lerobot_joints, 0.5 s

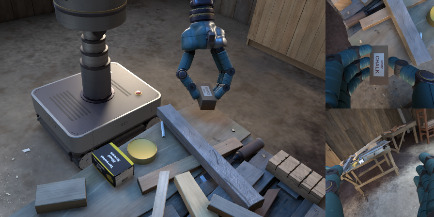R joints 50 76 24 102 52 49 -53, 611 -8 241, 26 96 -7, 87 -27 -41, 202, tips 0 -119 232, 37 116 235, 0 116 235, -37 116 235. L joints 90 43 -8 121 -36 -39 86, 58 815 109, 24 47 -85, 81 -59 -9, 45, tips 0 37 231, 37 -32 234, 0 -37 234, -37 -35 234. Torso joints 205. Camera 776 1306 699, -56 -54 -62, -73 68 8
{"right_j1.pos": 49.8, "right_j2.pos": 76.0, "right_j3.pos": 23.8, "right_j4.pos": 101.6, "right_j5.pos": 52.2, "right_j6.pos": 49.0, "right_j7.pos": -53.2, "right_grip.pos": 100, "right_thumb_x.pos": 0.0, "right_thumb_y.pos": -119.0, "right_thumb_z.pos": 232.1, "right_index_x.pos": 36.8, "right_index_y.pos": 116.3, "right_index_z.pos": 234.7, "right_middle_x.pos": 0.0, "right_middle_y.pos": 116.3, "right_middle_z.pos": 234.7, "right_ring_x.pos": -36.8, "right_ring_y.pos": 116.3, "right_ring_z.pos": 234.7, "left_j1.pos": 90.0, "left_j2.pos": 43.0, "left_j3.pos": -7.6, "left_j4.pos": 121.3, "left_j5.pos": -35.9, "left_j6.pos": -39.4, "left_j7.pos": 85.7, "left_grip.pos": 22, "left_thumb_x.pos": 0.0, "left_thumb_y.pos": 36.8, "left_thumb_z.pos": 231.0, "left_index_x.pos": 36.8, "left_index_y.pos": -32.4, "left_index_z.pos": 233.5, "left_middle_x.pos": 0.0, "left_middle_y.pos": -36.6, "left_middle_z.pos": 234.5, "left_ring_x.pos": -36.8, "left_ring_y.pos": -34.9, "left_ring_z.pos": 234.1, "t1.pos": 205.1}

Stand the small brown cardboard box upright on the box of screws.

{"right_j1.pos": 49.8, "right_j2.pos": 75.9, "right_j3.pos": 23.9, "right_j4.pos": 101.7, "right_j5.pos": 52.3, "right_j6.pos": 48.9, "right_j7.pos": -53.2, "right_grip.pos": 100, "right_thumb_x.pos": 0.0, "right_thumb_y.pos": -119.0, "right_thumb_z.pos": 232.1, "right_index_x.pos": 36.8, "right_index_y.pos": 116.3, "right_index_z.pos": 234.7, "right_middle_x.pos": 0.0, "right_middle_y.pos": 116.3, "right_middle_z.pos": 234.7, "right_ring_x.pos": -36.8, "right_ring_y.pos": 116.3, "right_ring_z.pos": 234.7, "left_j1.pos": 74.7, "left_j2.pos": 33.6, "left_j3.pos": -8.9, "left_j4.pos": 128.5, "left_j5.pos": -11.7, "left_j6.pos": -33.9, "left_j7.pos": 83.1, "left_grip.pos": 15, "left_thumb_x.pos": 0.0, "left_thumb_y.pos": 30.1, "left_thumb_z.pos": 229.3, "left_index_x.pos": 36.9, "left_index_y.pos": -31.9, "left_index_z.pos": 233.4, "left_middle_x.pos": 0.0, "left_middle_y.pos": -30.7, "left_middle_z.pos": 232.7, "left_ring_x.pos": -36.9, "left_ring_y.pos": -32.0, "left_ring_z.pos": 233.4, "t1.pos": 204.8}
